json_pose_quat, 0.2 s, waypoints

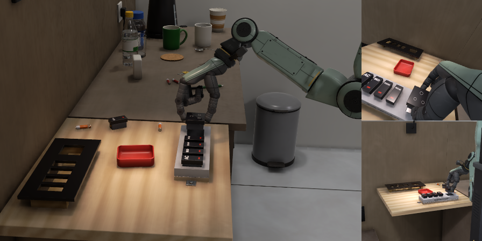R 548 -39 85, -2 34 -94, 100 8 1, 28, tips 20 24 148, 19 89 150, 8 53 77, -13 51 68. Base. Camera 393 1212 625, 14 -90 -40, -99 -16 2
{"arm": {"position": [0.548, -0.039, 0.085], "rotation": [0.124, -0.668, -0.724, -0.120], "gripper": 0.028, "thumb": [0.020, 0.024, 0.148], "index": [0.019, 0.089, 0.150], "middle": [0.008, 0.053, 0.077], "ring": [-0.013, 0.051, 0.068]}, "base": [0.000, 0.000, 0.000]}

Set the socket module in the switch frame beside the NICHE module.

{"arm": {"position": [0.547, -0.039, 0.075], "rotation": [0.127, -0.665, -0.727, -0.116], "gripper": 0.013, "thumb": [0.022, 0.049, 0.142], "index": [0.023, 0.064, 0.144]}}
